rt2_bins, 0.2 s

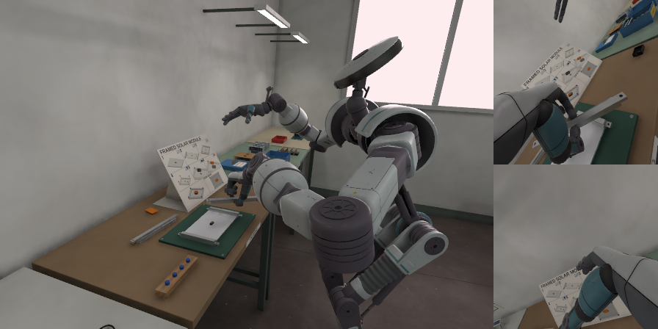R 609 -338 1166, 49 76 -43, 82 -57 -9, 119, tips 21 -14 152, 30 130 154, 6 130 155. L 601 44 900, 29 -8 -95, -54 81 -23, 6, tips 24 -39 133, 27 -75 135, 9 -55 78. Camera 549 1076 1385, 0 -95 -30, -100 -1 4

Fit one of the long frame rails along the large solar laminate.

0 128 128 128 128 128 128 0 128 128 128 128 128 128 128 128 128 129 141 120 124 132 156 255 128 128 128 128 128 128 128 128 128
